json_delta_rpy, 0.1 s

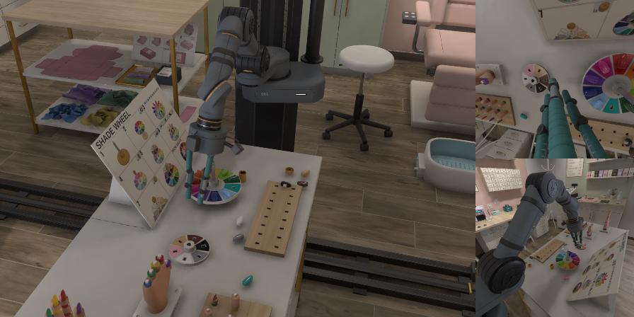R 685 -236 114, 27 -17 -95, -87 -46 -16, 32. Base. Camera 1769 -139 985, -82 1 -57, 1 100 1

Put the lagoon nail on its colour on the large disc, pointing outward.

{"arm": {"position": {"x": 25.7, "y": 11.4, "z": 0.1}, "rotation": {"roll": -3.9, "pitch": -1.1, "yaw": 6.1}}}
